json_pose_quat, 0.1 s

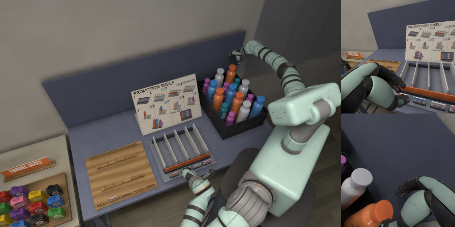R 492 -673 266, 0 0 -100, 96 -29 0, 54, tips 13 6 105, 20 73 106, 5 73 105. L 290 106 226, 8 -57 -82, -99 -16 1, 13, tips 13 -27 104, 20 -52 106, 6 -52 105. Base. Camera 48 576 1348, 38 -49 -79, -80 -60 -1
{"right": {"position": [0.492, -0.673, 0.266], "rotation": [0.001, -0.804, -0.595, 0.001], "gripper": 0.054, "thumb": [0.013, 0.006, 0.105], "index": [0.020, 0.073, 0.106], "middle": [0.005, 0.073, 0.105]}, "left": {"position": [0.290, 0.106, 0.226], "rotation": [0.200, 0.726, -0.617, 0.228], "gripper": 0.013, "thumb": [0.013, -0.027, 0.104], "index": [0.020, -0.052, 0.106], "middle": [0.006, -0.052, 0.105]}, "base": [0.000, 0.000, 0.000]}

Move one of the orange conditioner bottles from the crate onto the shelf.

{"right": {"position": [0.493, -0.674, 0.262]}, "left": {"gripper": 0.012}}
